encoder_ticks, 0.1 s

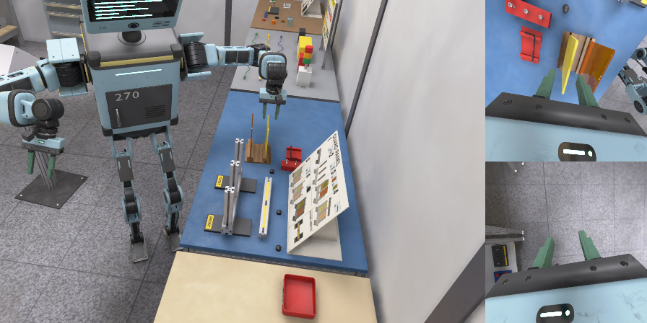R joints 95 75 -72 135 -117 102 75, 407 -386 229, 33 -34 -88, -36 -91 21, 48. L joints 145 105 -116 122 88 -102 -7, 296 509 212, 0 0 -100, -44 -90 0, 41. Torso joints 463. Base. Camera 1479 -177 1043, -70 34 -63, 39 92 6
3132,2896,1225,3582,711,3209,2896,48,3697,3243,731,3441,3044,887,1970,41,463,0,0,2048

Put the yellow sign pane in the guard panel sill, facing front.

3132,2896,1225,3582,711,3209,2896,48,3669,3247,705,3438,3018,935,1969,41,463,0,0,2048
